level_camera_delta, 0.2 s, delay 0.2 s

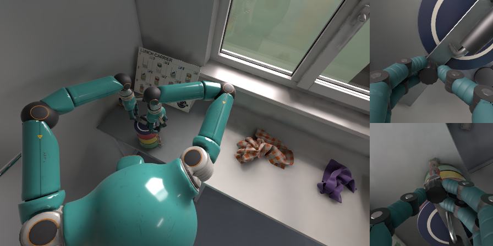R -104 788 470, 1 100 0, -80 0 -59, 15, tips 0 -13 147, 12 21 148, -12 17 147. L -231 788 540, 1 100 0, 10 0 -99, 14, tips 0 15 147, 12 -13 148, -12 -19 150. Base. Camera 997, 3 85 53, 100 -4 0

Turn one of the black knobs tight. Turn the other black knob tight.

R499500500500500500486t500504492i499492496m501483493 L499501500500500500486t500495497i500503498m500515496 B500500500
